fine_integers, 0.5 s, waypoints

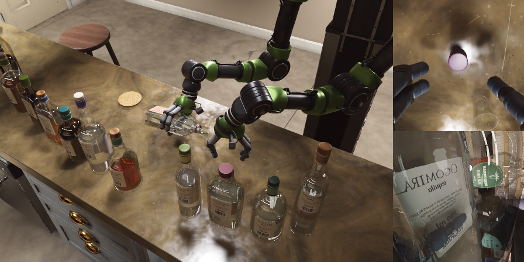R 584 -444 60, 93 -3 -35, 35 -10 93, 23, tips 0 -19 141, 12 20 143, -12 22 143. L 609 -179 106, 1 0 -100, 50 -87 0, 69, tips 0 43 145, 12 -43 146, -12 -42 146. Camera 1288 189 959, -58 -42 -70, -55 83 -4
58447,-44369,6002,15631,13914,10522,2318,0,-1919,14095,1152,2049,14259,-1151,2168,14301,60891,-17930,10646,-30330,-8081,-95,6875,0,4348,14524,1151,-4255,14603,-1152,-4219,14606

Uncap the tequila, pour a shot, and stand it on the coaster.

58292,-44352,6456,15564,14035,10307,849,0,612,12944,1151,128,13731,-1152,118,13735,60857,-17897,10680,-30335,-8082,-100,6892,0,4293,14514,1151,-4268,14589,-1151,-4297,14592
